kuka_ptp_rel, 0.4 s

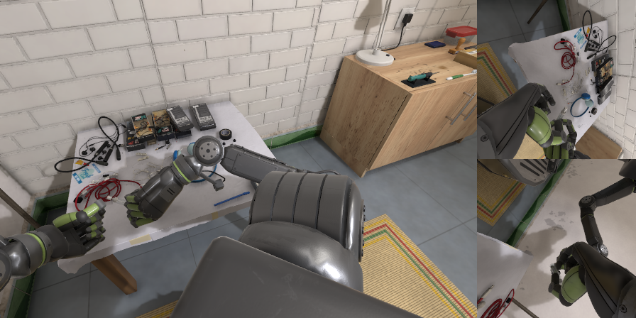R joints -19 44 19 124 98 -58 -129, 403 -261 125, 88 23 -41, -29 95 -9, 2, tips 18 34 107, 19 57 108, 6 45 62, -10 43 56, -22 42 51. L joints 41 -5 -47 88 52 -71 116, 429 -230 151, -26 -96 -13, -50 2 87, 19, tips 16 -23 106, 17 -71 107, 6 -44 74, -10 -40 66, -22 -39 60. Torso joints 9. Camera 52 -76 584, 28 -65 -70, -92 -40 0

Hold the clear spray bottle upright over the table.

R: PTP_REL {A1 0.16, A2 0.03, A3 -0.33, A4 0.09, A5 -0.17, A6 0.03, A7 -0.09}
R: GRIP(0.0)
R: SET_thumb({thumb_x -0.5, thumb_y -1.5, thumb_z 0.5})
R: SET_index({index_x -0.5, index_y 1.5, index_z 0.5})
R: SET_middle({middle_x 0.0, middle_y -0.6, middle_z 1.2})
R: SET_ring({ring_x 0.2, ring_y -1.2, ring_z 1.4})
L: PTP_REL {A1 0.21, A2 -0.09, A3 -0.33, A4 -0.41, A5 0.09, A6 0.39, A7 0.05}
